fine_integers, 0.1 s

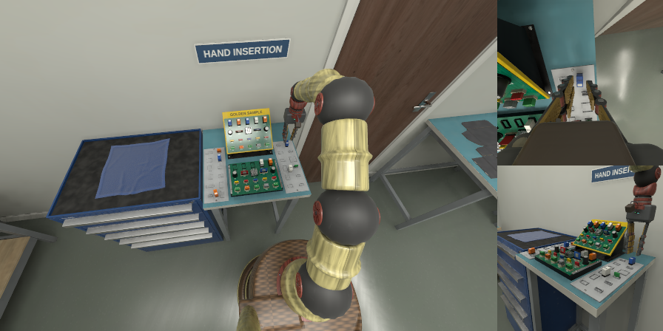R 709 -83 71, -1 1 -100, -2 -100 -1, 27. Camera 53 184 821, 55 -4 -84, -8 -100 0
70861,-8272,7094,-31355,300,155,2701

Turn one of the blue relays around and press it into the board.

70755,-8201,6549,-31404,287,29,2702
